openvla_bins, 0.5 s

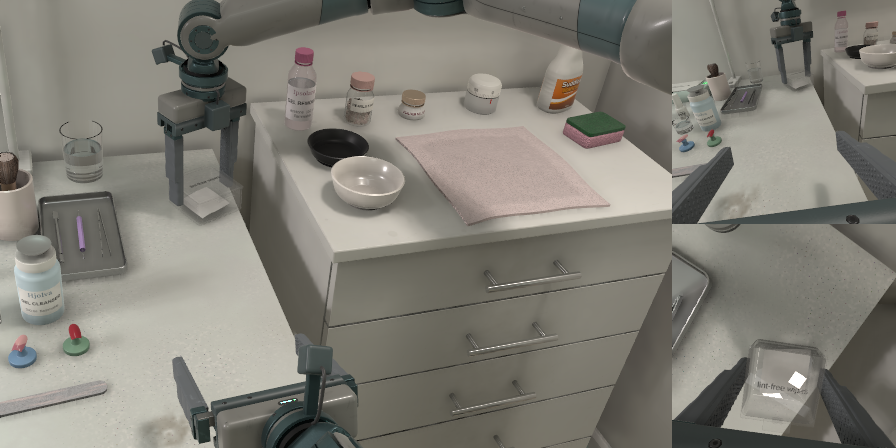R -212 -59 1213, -11 82 57, 71 -33 62, 85. L -102 148 843, -39 -25 89, 92 -13 36, 128. Camera 701, 11 -82 -57

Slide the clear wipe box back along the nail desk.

128 130 129 128 127 128 161 128 128 128 128 128 128 255
